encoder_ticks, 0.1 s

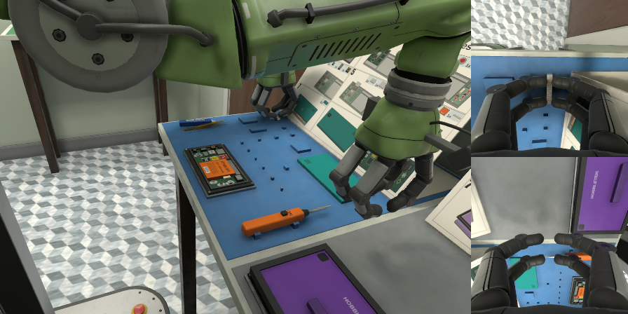R joints 10 -20 57 64 135 126 -55, 457 -264 84, 0 0 -100, -100 -1 0, 14, tips 19 -15 131, 18 15 131, -18 14 130, -18 -15 130. L joints -2 13 17 61 147 104 -30, 561 181 7, 9 0 -100, 100 0 9, 5, tips 18 10 131, 18 -11 131, -18 -11 131, -18 11 130. Torso joints 818. Base. Camera 147 -485 350, 36 77 -53, 92 -39 6
2161,1823,2698,2776,3587,3485,1419,14,19,-15,131,18,15,131,-18,14,130,-18,-15,130,2024,2191,2245,2741,3723,3226,1705,5,18,10,131,18,-11,131,-18,-11,131,-18,11,130,818,0,0,2048

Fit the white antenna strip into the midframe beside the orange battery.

2161,1823,2698,2776,3587,3485,1419,14,19,-15,131,18,15,131,-18,14,130,-18,-15,130,2023,2191,2245,2740,3723,3225,1706,0,18,6,131,18,-6,131,-18,-6,131,-18,6,130,818,0,0,2048
